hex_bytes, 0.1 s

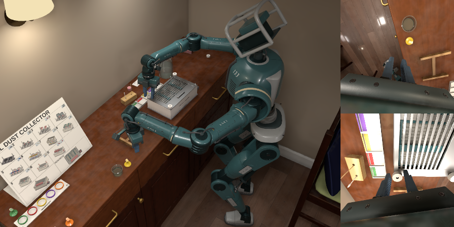R -161 1266 1455, -5 99 -12, 92 0 -38, 32. L -198 1205 1029, 0 100 0, -44 0 90, 20. Base. Camera 1359, -2 70 72, 100 4 0

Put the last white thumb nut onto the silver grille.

7F68027DC800800800B4D800800800800800800D26800800800
